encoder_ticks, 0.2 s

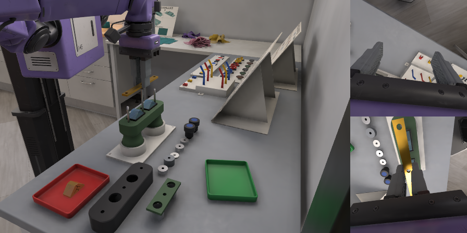R joints 140 72 53 126 -36 -111 14, 395 -278 1044, 0 0 -100, -95 31 0, 16. L joints 142 40 68 123 100 99 -138, 345 98 1114, 0 0 -100, 0 100 0, 94. Torso joints 747. Base. Camera 546 -909 1269, -8 89 -46, 99 10 2
3646,2867,2647,3483,1636,789,2203,16,3668,2503,2825,3452,3185,3179,483,94,747,0,0,2048

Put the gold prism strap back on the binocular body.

3638,2872,2643,3491,1619,800,2200,10,3668,2503,2825,3453,3185,3179,483,94,747,0,0,2048
